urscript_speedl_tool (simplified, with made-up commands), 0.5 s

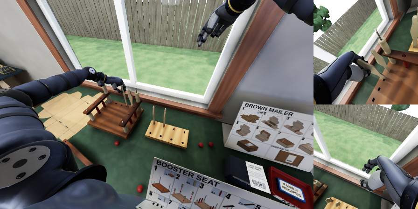R 181 130 491, -36 92 15, 31 -3 95, 26, tips 15 26 124, 24 67 125, 6 67 125, -10 40 66, -21 39 60. L -245 469 587, 15 99 7, -78 16 -60, 0, tips 19 -42 123, 24 -61 126, 6 -47 122, -10 -41 60, -21 -40 55. Base. Head 24 46. Camera 681, 0 71 70, 100 0 0

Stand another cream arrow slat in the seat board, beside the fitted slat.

right: speedl(in_tool([0.000, 0.000, 0.000, 0.00, 0.00, 0.00]), a=5)
right: rq_move(186)
right: set_thumb([0.000, 0.000, 0.000])
right: set_index([0.000, 0.000, 0.000])
right: set_middle([0.000, 0.000, 0.000])
right: set_ring([0.000, 0.000, 0.000])
right: set_little([0.000, 0.000, 0.000])
left: speedl(in_tool([0.001, 0.006, 0.011, 0.07, -0.03, -0.02]), a=5)
left: rq_move(255)
left: set_thumb([-0.006, 0.008, 0.002])
left: set_index([0.002, -0.001, 0.000])
left: set_middle([0.002, -0.006, 0.004])
left: set_ring([0.000, -0.003, -0.002])
left: set_little([-0.004, -0.001, -0.001])
set_base([0.000, 0.000, 0.000])
set_head([0.00, 0.00])
